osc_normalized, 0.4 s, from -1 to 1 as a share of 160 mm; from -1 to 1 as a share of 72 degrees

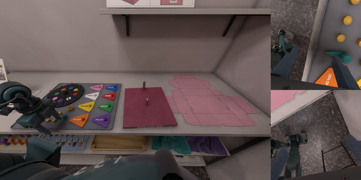R 352 -398 1052, 0 0 -100, 0 -100 0, 110. L 220 463 895, 1 -2 -100, 97 26 0, 64. Base. Head 16 40. Camera 111 23 1300, 74 21 -64, 27 -96 0

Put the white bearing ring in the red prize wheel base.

[0.000, 0.000, 0.000, 0.000, 0.000, 0.000, -1.00, 0.017, 0.568, 0.091, 0.004, 0.003, 0.000, -0.16, 0.000, 0.000, 0.000, 0.000, 0.000]
